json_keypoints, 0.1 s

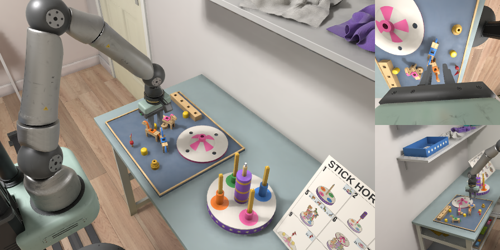R 442 82 913, -1 10 -100, -99 -11 0, 26. Camera 55 -749 1708, 40 63 -67, 83 -56 -3
{"arm": {"points": [443.2, 69.9, 1032.0, 464.4, 84.2, 912.5, 418.9, 79.2, 912.6]}}

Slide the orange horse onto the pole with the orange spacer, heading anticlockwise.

{"arm": {"points": [440.3, 131.2, 1018.3, 461.4, 141.7, 898.4, 417.0, 130.3, 898.4]}}
